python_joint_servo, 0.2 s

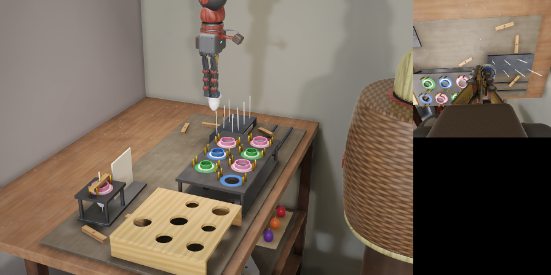R joints 14 25 35 80 0 39 -14, 623 -144 201, 0 0 -100, 0 -100 0, 3. Torso joints 419. Base. Camera 89 1158 687, 36 -84 -41, -92 -39 0
arm.servo_j([0.240, 0.440, 0.616, 1.404, 0.002, 0.675, -0.242])
arm.gripper.move(0.003)
torso.move(0.419)
base.move(0.000, 0.000, 0.000)

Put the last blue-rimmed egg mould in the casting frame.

arm.servo_j([0.170, 0.367, 0.656, 1.495, 0.011, 0.625, -0.180])
arm.gripper.move(0.000)
